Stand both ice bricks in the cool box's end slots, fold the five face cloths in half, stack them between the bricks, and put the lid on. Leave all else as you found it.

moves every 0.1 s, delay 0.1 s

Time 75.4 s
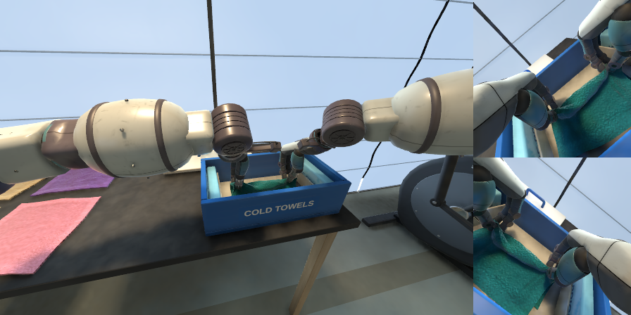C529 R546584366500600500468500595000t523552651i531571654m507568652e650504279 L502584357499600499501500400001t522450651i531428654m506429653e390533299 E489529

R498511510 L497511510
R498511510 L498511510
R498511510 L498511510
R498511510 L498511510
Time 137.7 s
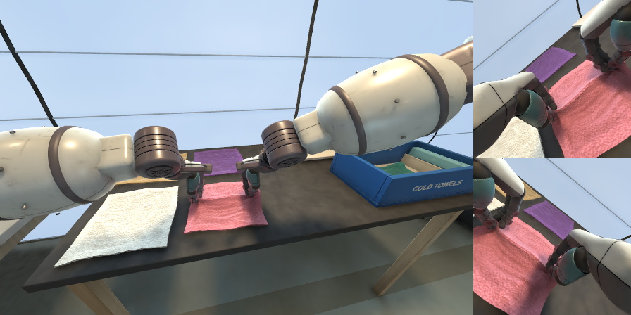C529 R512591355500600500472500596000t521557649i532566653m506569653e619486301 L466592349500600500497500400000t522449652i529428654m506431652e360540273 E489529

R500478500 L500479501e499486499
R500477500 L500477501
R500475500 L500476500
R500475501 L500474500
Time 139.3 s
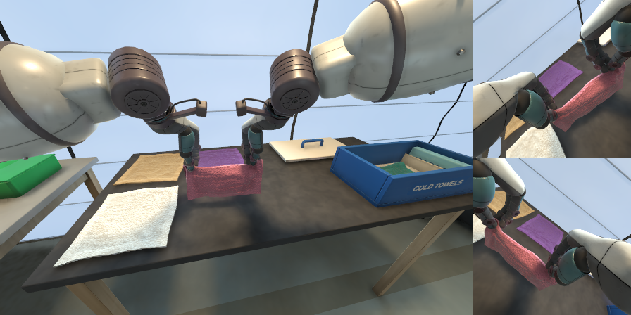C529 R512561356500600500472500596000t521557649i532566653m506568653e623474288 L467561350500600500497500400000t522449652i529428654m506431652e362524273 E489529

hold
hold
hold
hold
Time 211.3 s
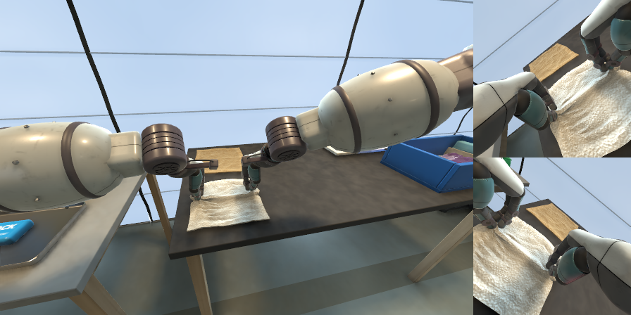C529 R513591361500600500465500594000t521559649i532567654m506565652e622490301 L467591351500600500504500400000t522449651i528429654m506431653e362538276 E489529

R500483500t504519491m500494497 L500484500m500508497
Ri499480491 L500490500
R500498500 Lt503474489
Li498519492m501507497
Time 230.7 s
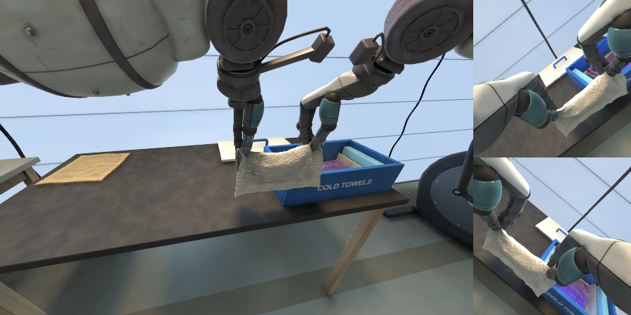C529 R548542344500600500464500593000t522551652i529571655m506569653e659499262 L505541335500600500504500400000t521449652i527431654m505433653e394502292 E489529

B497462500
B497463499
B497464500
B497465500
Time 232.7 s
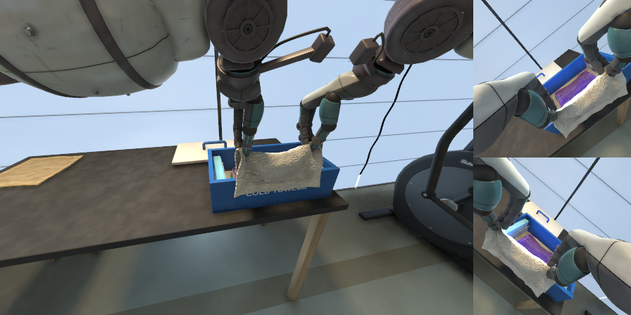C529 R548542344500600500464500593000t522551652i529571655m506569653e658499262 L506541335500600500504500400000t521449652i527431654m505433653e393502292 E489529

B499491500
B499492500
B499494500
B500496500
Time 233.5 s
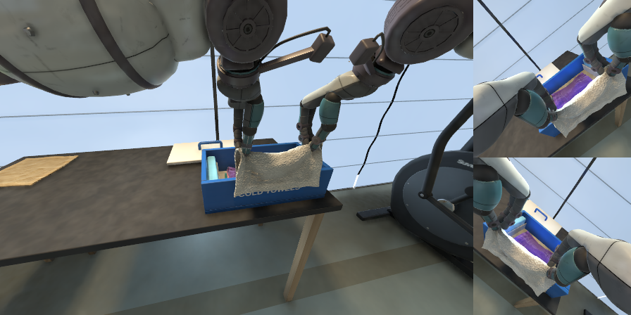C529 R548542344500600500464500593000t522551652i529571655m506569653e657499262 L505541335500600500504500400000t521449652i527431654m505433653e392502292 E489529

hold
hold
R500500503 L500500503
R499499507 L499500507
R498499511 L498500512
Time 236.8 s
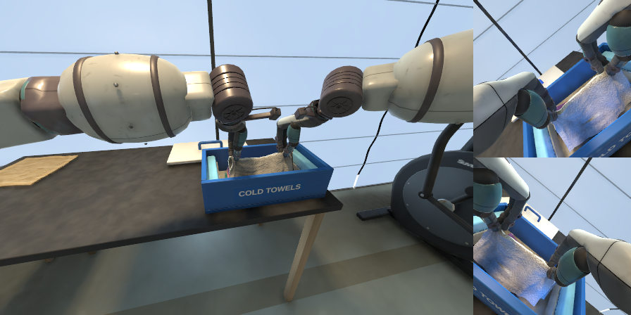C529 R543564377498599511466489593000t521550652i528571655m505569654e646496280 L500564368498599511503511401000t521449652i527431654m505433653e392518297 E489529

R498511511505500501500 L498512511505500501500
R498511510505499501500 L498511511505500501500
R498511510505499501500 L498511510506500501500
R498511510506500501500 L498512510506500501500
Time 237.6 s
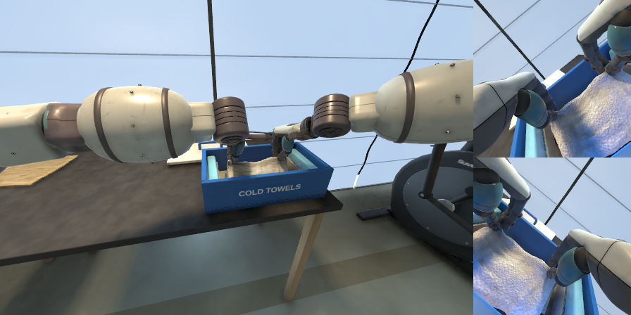C529 R541574387494596526466474590000t521551652i528571655m505569654e646503285 L498574378495597525502525403000t521449652i527431654m505433654e392525298 E489529

R498512511504500501500 L498512511505500501500
R497511511504500501500 L497512511504500501500
R497511511504500501500 L498511511504500501500
R498509509 L498509509
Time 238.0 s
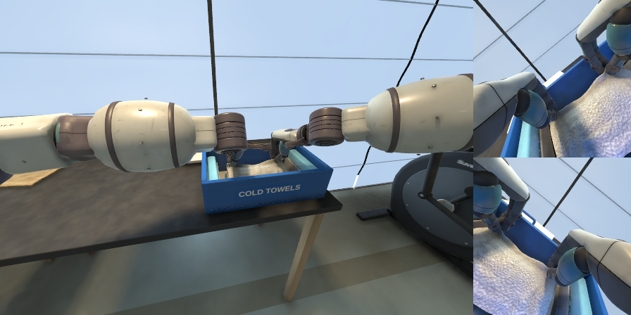C529 R540579392493595531467469589000t521551652i528571655m505569654e644506288 L497579384493595531502531405000t521449652i527431654m505432654e392529299 E489529

R499506506502500500500 L499507506502500500500
R500503503 L499503504
R500501501
hold
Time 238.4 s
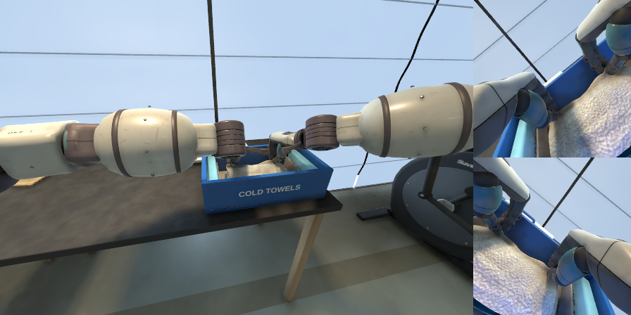C529 R539581394493594533467467588000t521551652i528571655m505569654e644507290 L496581386493594533502533406000t521449652i527431654m505432654e392531300 E489529

hold
hold
R500498498 L500498497
R501495495 L501495494
R502491491 L501491491e499490498
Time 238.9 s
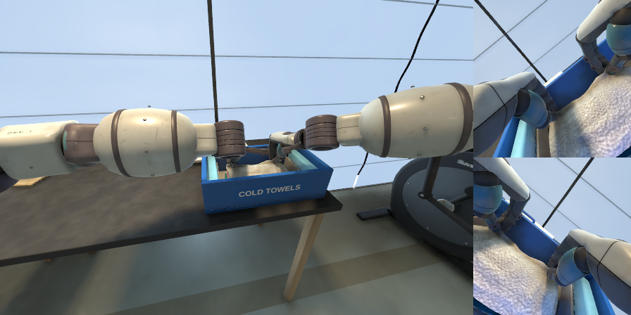C529 R540581393493594533467467588000t521551652i528571655m505569654e644507289 L497581385493594533502534406000t521449652i527431654m505432654e392531299 E489529

R502488489 L502488489499500500500e499489498
R502487488499500500500 L502486489
R502486489 L502486490
R501485491499500500500 L501485491499500500500
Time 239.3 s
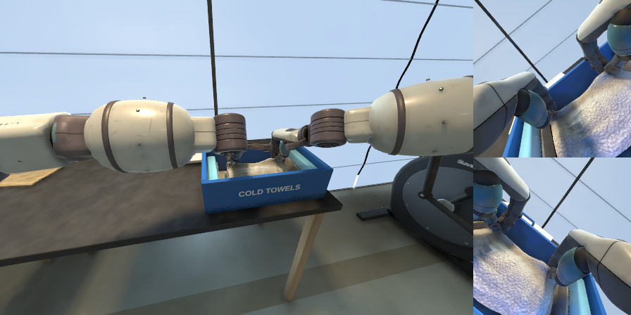C529 R540576389493594533467467588000t521551652i528571655m505569654e646506286 L497576381493594533502533406000t521449652i527431654m505432654e391527299 E489529

R501484492499500500500 L502484492
R501484493 L502484492498500500500e500489498
R501484493498500499500 L501484493e501488498
R501484494 L501483494498500500500e501488498
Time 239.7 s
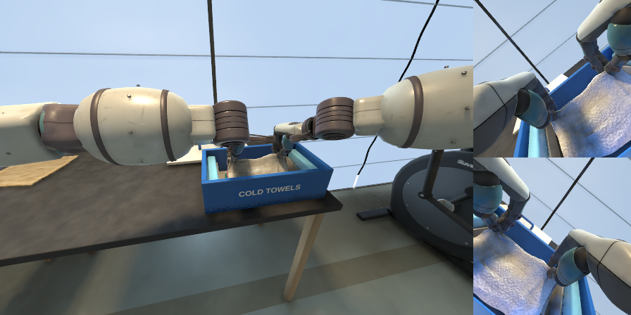C529 R541569385494595531467469589000t521551652i528571655m505569654e648503282 L498569377494595531502531405000t521449652i527431654m505432654e391523298 E489529

R501482496 L501483495e500490498
R501483497499500500500 L501483497e500490498
R501482499e500494496 L501482499499500500500e500490498
R500483500499500500500e499494497 L500482501e501490498
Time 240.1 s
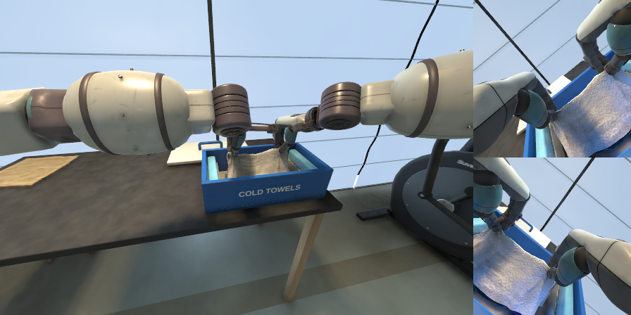C529 R541562384494595530467470589000t521551652i528571655m505569654e648500280 L498562376494595529502530405000t521449652i527431654m505433654e391519297 E489529

R500483502e498495498 L500483502e501492498
R499482504 L499482504e500492498
R499483505 L499483505e500492498
R498484507 L498484507e500492498
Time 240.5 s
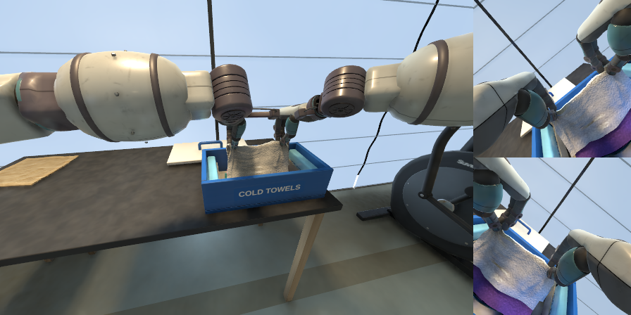C529 R541555385494595529467471589000t521551652i528571655m505569654e647497279 L498555377494596529502529404000t521449652i527431654m505433654e392515296 E489529

R498486510 L498486510
R498491513501501500500 L498490513501500500500
R498496516 L497496516
R497499517502500500500 L497499517502500500500
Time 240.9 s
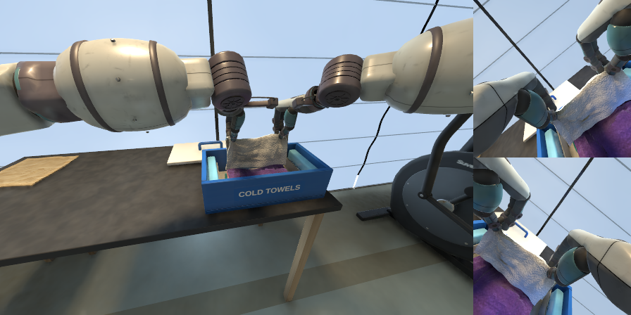C529 R540551390494595530467470590000t521551652i528571655m505569654e644494281 L497551382494595529502530405000t521449652i527431654m505433654e393514297 E489529

R497499518 L497500517
R497500517502500501500 L497500517502500500500e501501501
R497501516502500501500 L497501517502500500500e503501502
R497506514502500500500 L497506515502500500500e502503502
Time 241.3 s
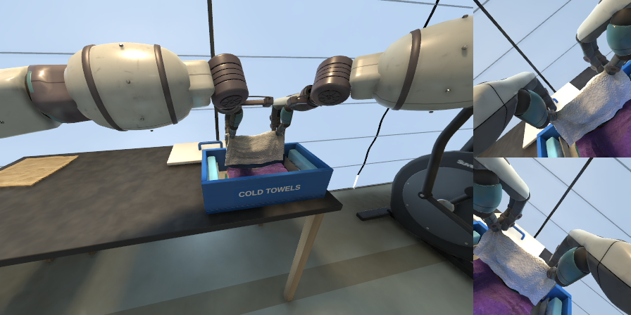C529 R539551396493595531467468589000t521551652i528571655m505569654e642493284 L496551388494595531502531405000t521449652i527431654m505433654e394515297 E489529

R497510512502500500500 L498511512502500500500
R498511509 L498511509
R499508506 L499508505
R500504502501500500500 L500504502501500500500
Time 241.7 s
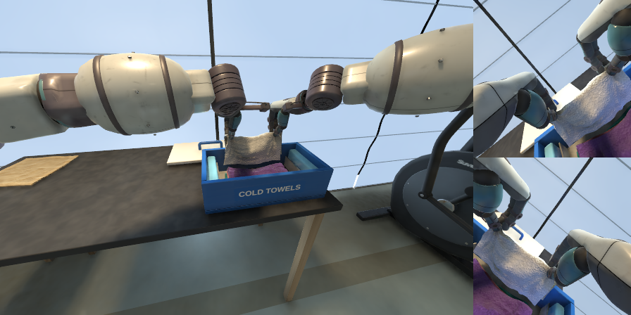C529 R538555401493594533467467588000t521551652i528571655m505569654e639494287 L495555393494594533502533406000t521449652i527431654m505433654e394517298 E489529

hold
hold
R500500500
hold
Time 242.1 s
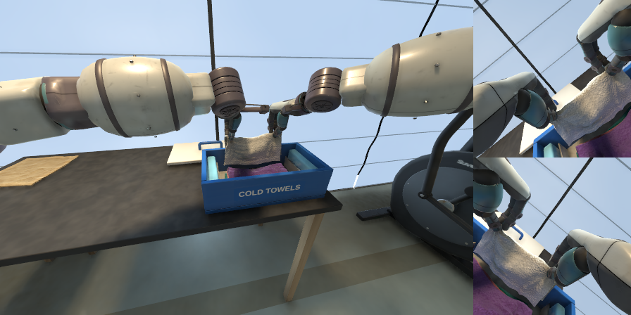C529 R538555401493594534467466588000t521551652i528571655m505569654e639495288 L495555393494594534502534406000t521449652i527431654m505432654e394518299 E489529

hold
hold
hold
hold
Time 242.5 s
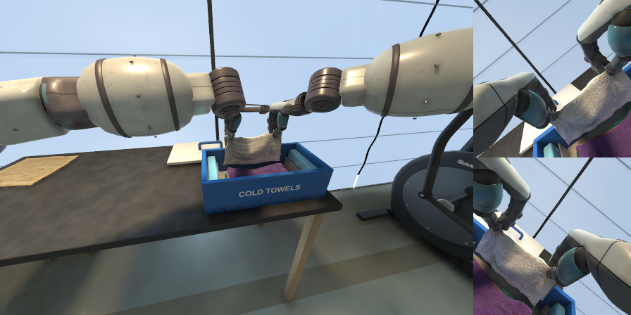C529 R538555401493594534467466588000t521551652i528571655m505569654e639495288 L495555393494594534502534406000t521449652i527431654m505432654e394518298 E489529

hold
hold
hold
hold
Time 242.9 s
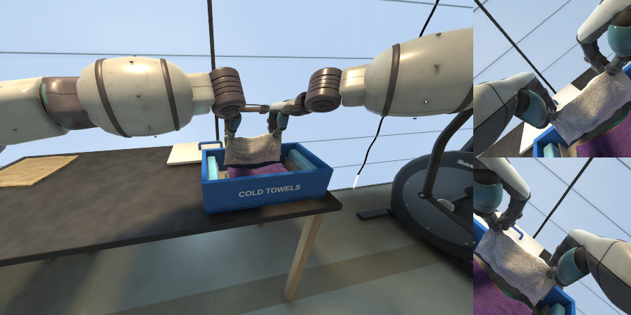C529 R538555401493594534467466588000t521551652i528571655m505569654e639495288 L495555393494594534502534406000t521449652i527431654m505432654e394518298 E489529

hold
hold
R500500497 L500500497
R501500494499500500500 L501501494499500500500
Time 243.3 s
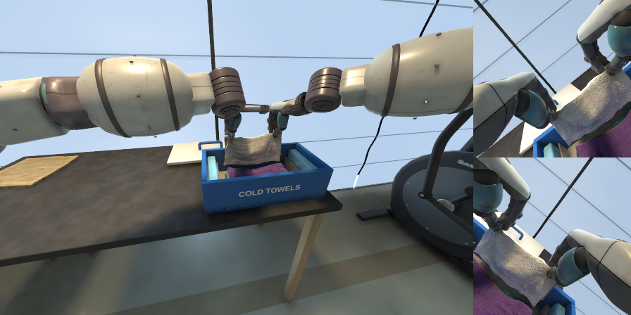C529 R538555401493594534467466588000t521551652i528571655m505569654e639495288 L495555393494594534502534406000t521449652i527431654m505432654e394518298 E489529

R502500491498500500500 L501501491498500500500
R502501489498500500500 L502501489498500500500
R502503487498500500500 L502502487498500500500
R502503487498500499500 L502503487497500500500
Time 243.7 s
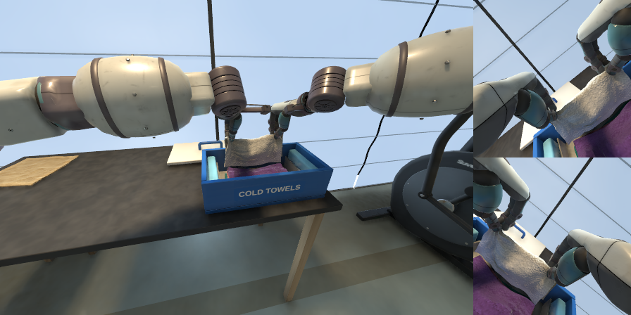C529 R539555397493595532467468589000t521551652i528571655m505569654e640495286 L496555389494595532502532405000t521449652i527431654m505433654e394518298 E489529

R503503487497500499500 L502503487497500500500e499496498
R503503488496500499500 L502503488496500499500
R503505488495500499500 L502504488495500499500
R502506489494500499500 L502506489495500499500
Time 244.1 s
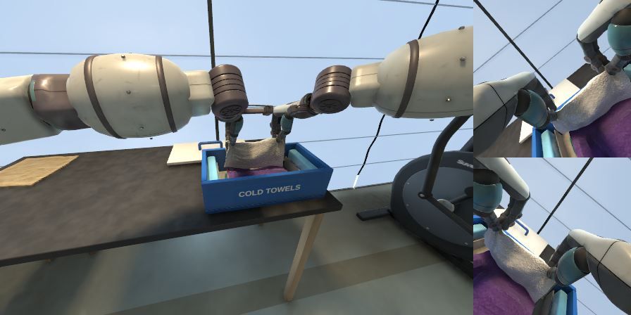C529 R540557392494596528467472590000t521551652i528571655m505569654e642495284 L497557384495596527502527404000t521449652i527431654m505433654e393517298 E489529

R501506490494500499500 L502507489495500499500
R501506490495500499500 L502507490494500499500
R502507490495500499500 L502507490494500499500
R503508490494500499500 L502507491494500499500
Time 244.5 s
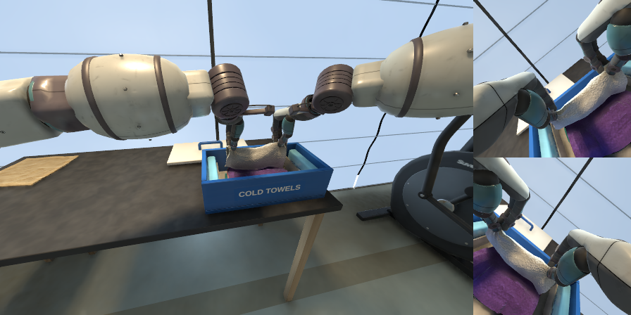C529 R540560387496598520466479592000t521551652i528571655m505569654e643494283 L497560379496598520502520402000t521449652i527431654m505433654e392518297 E489529

R502509491493500499500 L502508491494500499500
R501509491493500498500 L501509491494500499500
R501510492493500498500 L501510491493500499500e499501500
R502509492494500498500 L501510492493500498500i502521491
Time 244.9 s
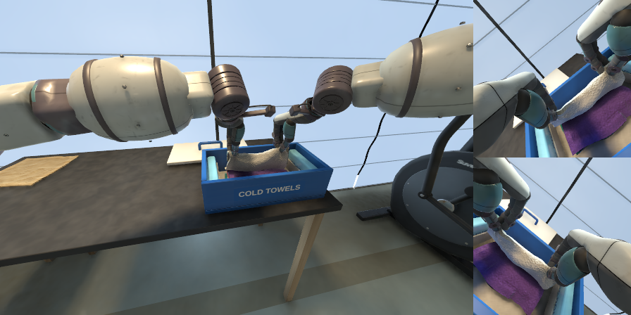C529 R541563383498599511466488593000t521551652i528571655m505569654e642493283 L498563375497599512502512401000t522448652i527432654m505433654e392520298 E489529

R502510493494500499500 L501509493493500498500
R502510493493500499500 L501510493493499499500
R501511493493500499500 L501511493493499499500
R501511493493500498500 L502512494494500499500
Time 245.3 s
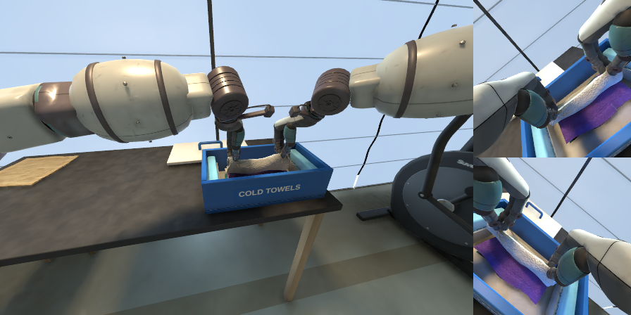C529 R542568379499600501465499594000t521550652i528571655m505569654e641493284 L499568371499600501503501400000t523446651i530434653m506433653e393522298 E489529

R501511493493500498500 L501512494494500499500
R501511494494500499500 L501511493494500499500
R502511494494501499500 L501511493494500499500
R502511494495501499500 L502511494494500499500e500505501
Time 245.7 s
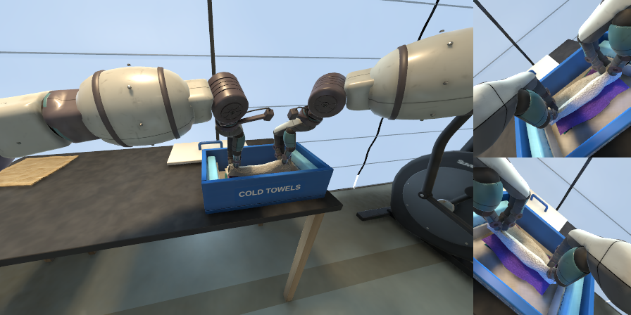C529 R542572376501600493466506594000t521550652i528571655m505568654e640492285 L499572368501600494503493400000t523446651i530434653m506433653e393524299 E489529

R501511494495500499500e499504505 L501512494494500499500e499504502
R501513494495500499500 L501512495495500499500e498505500
R501513495494500499500 L501512495495500499500e499508501
R501511496495500499500 L501512495495500499500e500506501
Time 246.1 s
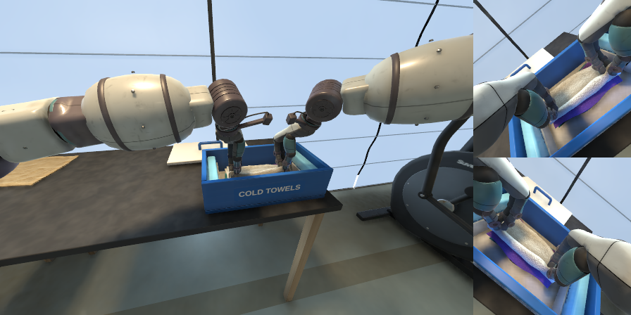C529 R543577373503599485466515593000t521550652i528571655m505568654e639494287 L500577365502599485503485401000t523446651i530434653m506434653e393527300 E489529

R500509496496500499500 L500510496496500499500
R501508496497500499500 L500507497497500499500
L500504498
hold
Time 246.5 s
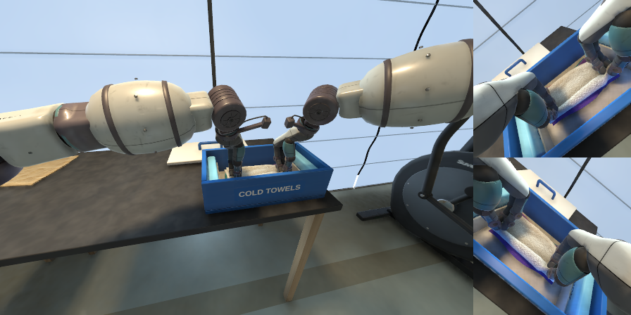C529 R543581372504598481466519592000t521550652i528571655m505568654e638494289 L500580364504598481503481402000t523446651i530434653m506434653e393529300 E489529

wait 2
Rt503526489i501480492m501492496 Lt502477490i499516493m501507497
R500499501t502514495i502488496m501496498 L500499500t500489496i499508497m501503499
Rt500498500i502499499m501503500 Lt498506501i499496500m500495501
R500498500t500495501i501500500m500502501 L500499501t498508502i499496501m500496501
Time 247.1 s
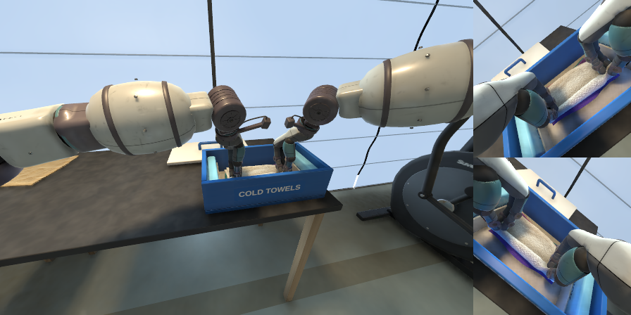C529 R543580372504598481466519592001t522549653i530571655m506570654e638494289 L500580364504598481503481402000t523447652i530432654m506433654e393529300 E489529

Rt499491501i500504500m500505501 L500499501t498512502i499493501m500492501
R500498500t499494501i500502500m500503501 Lt499506501i500497501m500497500
Rt500494500i500504500m500505500 L500498500t500506500i500495500m500496500
R500499501t500494500i500506500m500506500 Lt500506500i500494500m500494500
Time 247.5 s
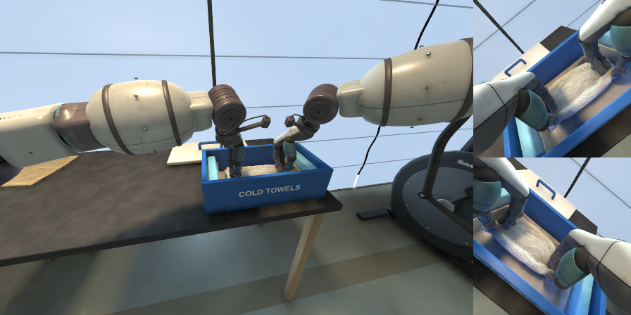C529 R543580372504598481466519592012t521541654i530573655m506574655e638494288 L500580364504598481503480402010t521457653i530427655m506427654e393529300 E489529

Rt500496500 Li500494500
Rm500503500
hold
hold
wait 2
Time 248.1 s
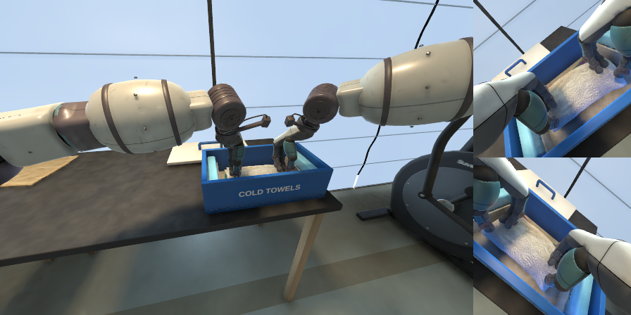C529 R543580372504598481466519592022t521537653i530579655m506579655e638494289 L500580364504598481503480402021t521463653i530421655m506421654e393528300 E489529

R499495500t500499500i500501500 L500495500t500501500i500499500m500499500
R499489500m500501500 L500490500t500502500
R500482500t500498500i500502500m500502500 L500482500t500503500i500498500m500498500
R500478500501500500500t500499500i500501500m500501500 L500478501502500500500t500502500i500499500m500499500
R501476501505500501500t500498500i500502500m500502500 L500475501505500501500t500502500i500498500m500498500
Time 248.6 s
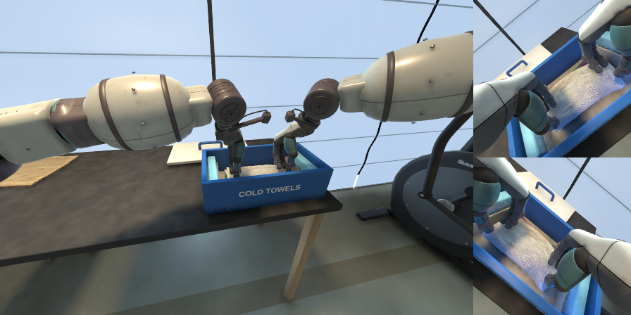C529 R543576372504598481466519592024t521536653i530580655m506580655e638493288 L500576364504598480503480402024t521464653i530420655m506420654e393527300 E489529

R501476502509500502500i500501500m500501500 L498476501508500502500e497483495
R503477502510500502500t500498500i500502500m500502500 L497475501510500502500i500498500m500498500e494483493
R503477502510500502500i500501500m500501500 L496477501511501502500t501501500e494485493
R502481503508500502500i500501500m500501500 L496481502509501502500e494489494
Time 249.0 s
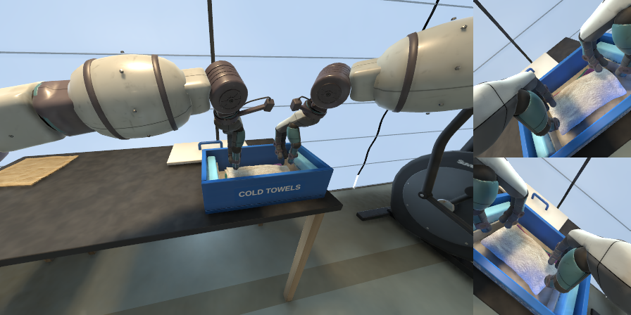C529 R544566373502600491466509594028t521534653i530582655m506582655e641492283 L499566365502600490503490401028t521466653i530418655m506418654e392521298 E489529

R502488503506500501500 L497488502506500501500e496493496
R501493502 L499492502t500501500
R501498501501500500500
R500500500
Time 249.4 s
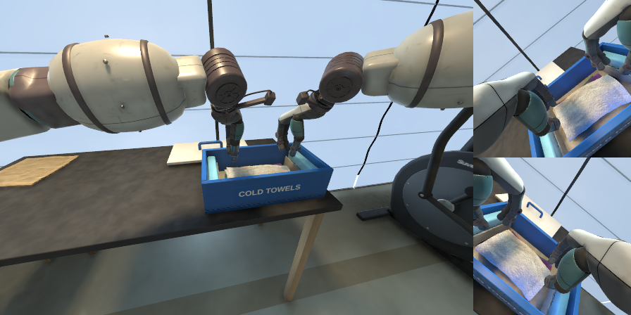C529 R544560375500600500466500594029t521533653i530583655m506583655e644492279 L498560366500600500503500400030t522467653i530417655m506417654e391517296 E489529

hold
R499500501 L499501501
R495501506 L495501506
R490501512 L490501512
R483501521500499500500 L483501520500499501500
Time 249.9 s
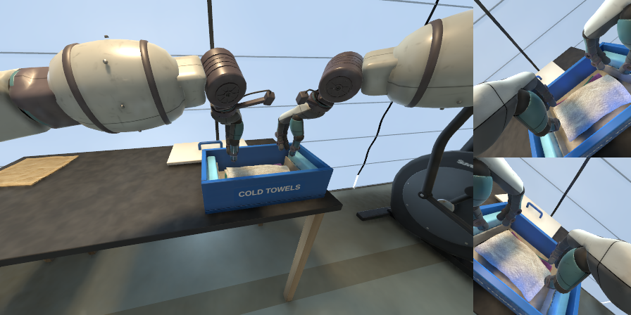C529 R544560376500600500466500594029t521533653i530583655m506583655e643492280 L497560367500600500503500400030t521467653i530417655m506417654e390518296 E489529

R478501527 L477501526
R476500530 L475500529e494503497
R475499530 L475499530e493503496
R476498530501500500500 L476497529e495501497
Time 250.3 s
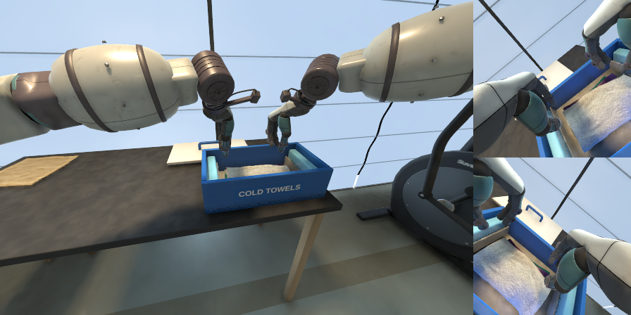C529 R536560385500600499465501594029t521533653i530583655m506583655e633487289 L489560376499600499503499400030t521467653i530417655m506417654e388519295 E489529

R476497529 L476497529
R477497529 L476497529501500500500
R477495529 L477496528
R481495524 L481496523
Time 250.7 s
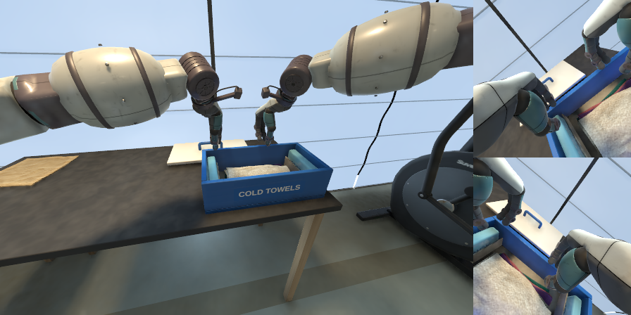C529 R526559397500600499465501594029t521533653i530583655m506583655e621484298 L480559388499600499503499400030t521467653i530417655m506417654e387521295 E489529

R486496517 L486497516
R493498508 L493498508e498498498
L498498503
L500499500
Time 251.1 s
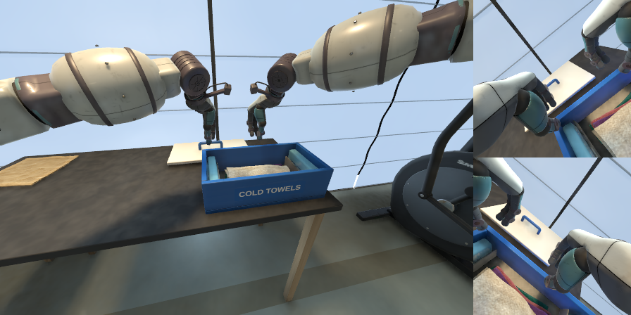C529 R520558405500600499465501594029t521533653i530583655m506583655e613484304 L474558396500600500503500400030t521467653i530417655m506417654e387521294 E489529

R501499500
hold
hold
hold
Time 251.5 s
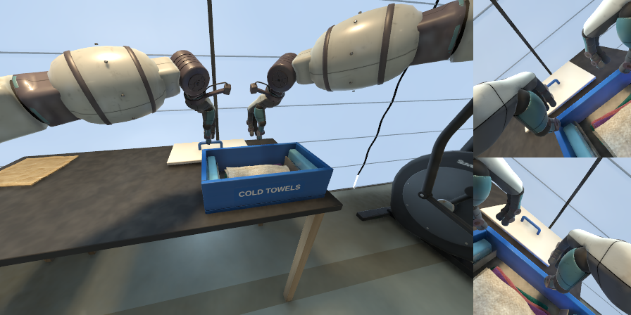C529 R520558405500600500465500594029t521533653i530583655m506583655e613484303 L473558396500600500503500400030t521467653i530417655m506417654e387521295 E489529

L500500500
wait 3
B500502500
B501503500
L499500500 B501505500
B501506500
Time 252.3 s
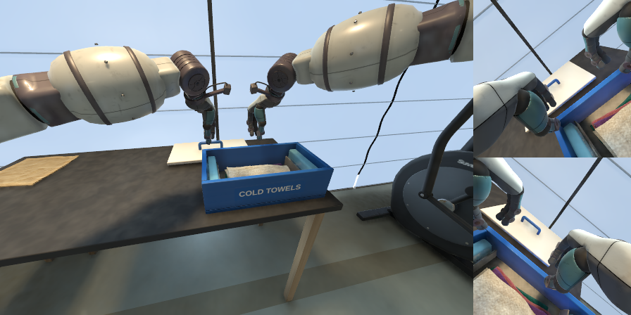C529 R520558405500600500465500594029t521533653i530583655m506583655e613484304 L473558396499600500503500400030t521467653i530417655m506417654e386521295 E489529

B502508500
B502510500
B503512500
B503513500
